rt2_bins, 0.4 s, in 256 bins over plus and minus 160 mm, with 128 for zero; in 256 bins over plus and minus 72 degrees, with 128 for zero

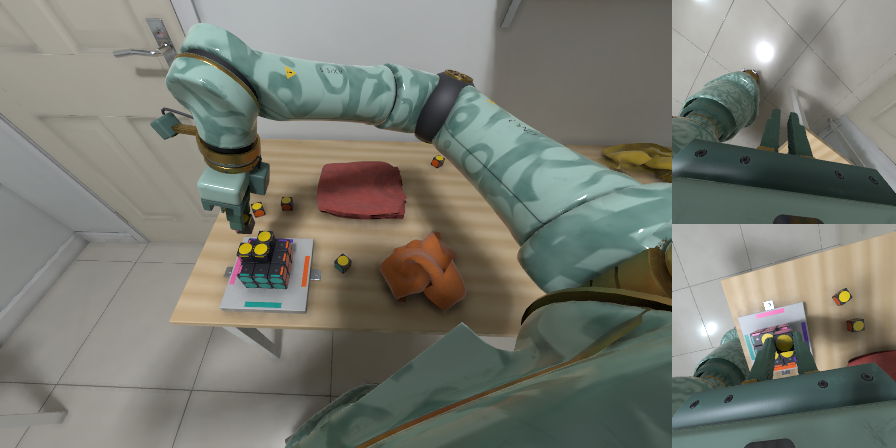R 498 -18 157, 13 21 -97, 85 -53 0, 26. L 373 312 182, -1 0 -100, 100 -8 -1, 12. Base. Head -30 52. Camera 203 -37 450, 53 -31 -79, -50 -87 0

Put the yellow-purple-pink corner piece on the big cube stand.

0 131 129 116 128 128 128 255 128 128 128 128 128 128 227 128 128 128 128 128
